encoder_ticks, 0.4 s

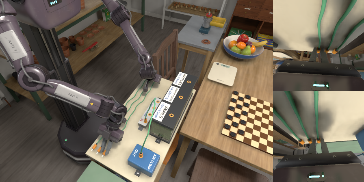R joints 29 16 -54 49 -23 -83 -28, 483 -284 18, 0 -64 -76, 100 0 0, 16. L joints 30 15 -55 48 -24 -83 -26, 483 276 16, 0 64 -76, -100 0 0, 12. Torso joints 930. Base. Camera 807 -545 835, -34 60 -73, 87 49 -1
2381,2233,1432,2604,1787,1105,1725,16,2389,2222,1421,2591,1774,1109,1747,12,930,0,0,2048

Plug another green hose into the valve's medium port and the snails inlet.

2370,2243,1465,2633,1772,1099,1722,0,2377,2235,1447,2617,1758,1111,1744,0,930,0,0,2048
